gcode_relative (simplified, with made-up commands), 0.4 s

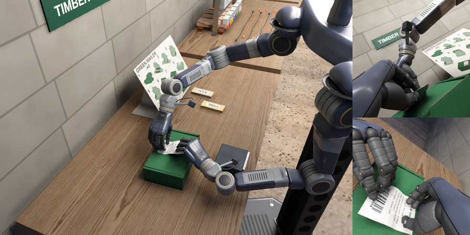R 556 -47 940, -4 7 -100, 51 86 4, 23, tips 15 28 124, 21 66 125, 4 65 124, -13 66 122, -28 68 109. L 479 -14 958, 49 -70 -52, -30 42 -86, 0, tips 16 -41 124, 22 -53 126, 4 -51 123, -12 -48 121, -27 -50 110. Base. Camera 564 800 1767, -5 -78 -63, -100 7 -1

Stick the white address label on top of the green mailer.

T1 G91 G1 X-0.3 Y0.1 Z-1.7
T2 G91 G1 X-0.3 Y-0.1 Z-0.1 A0.0 B0.0 C0.0 S0.1
T2 M100 (middle) -0.2 -1.1 -0.5
T2 M100 (ring) 0.0 0.9 0.0
